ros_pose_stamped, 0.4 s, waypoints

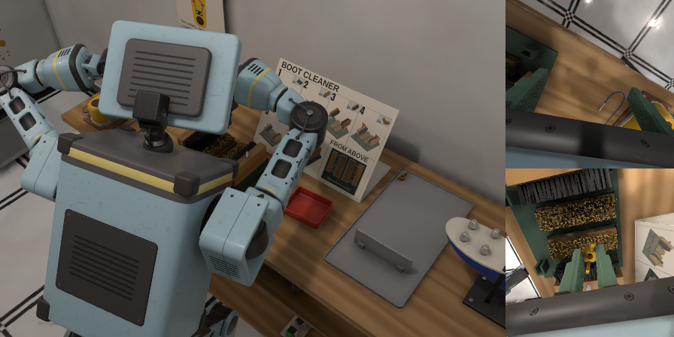R 495 21 921, 0 0 -100, 97 -23 0, 17. L 359 281 947, -1 0 -100, 0 100 0, 110. Base. Camera -525 -587 1955, 62 31 -72, 43 -90 -3
right_pose: {position: {x: 0.4952, y: 0.0205, z: 0.9208}, orientation: {x: -0.783, y: -0.622, z: -0.001, w: 0.001}}
right_gripper: {position: 0.0166}
left_pose: {position: {x: 0.3585, y: 0.2807, z: 0.9466}, orientation: {x: 0.000, y: -1.000, z: -0.002, w: 0.004}}
left_gripper: {position: 0.1100}
base: {forward: 0.0000, left: 0.0000, turn_left: 0.000}

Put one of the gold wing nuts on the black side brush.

right_pose: {position: {x: 0.5040, y: 0.1076, z: 0.9108}, orientation: {x: -0.713, y: -0.701, z: -0.006, w: 0.001}}
right_gripper: {position: 0.0000}
left_pose: {position: {x: 0.3575, y: 0.2806, z: 0.9465}, orientation: {x: 0.001, y: -1.000, z: 0.000, w: 0.000}}
base: {forward: 0.0000, left: -0.0001, turn_left: 0.000}
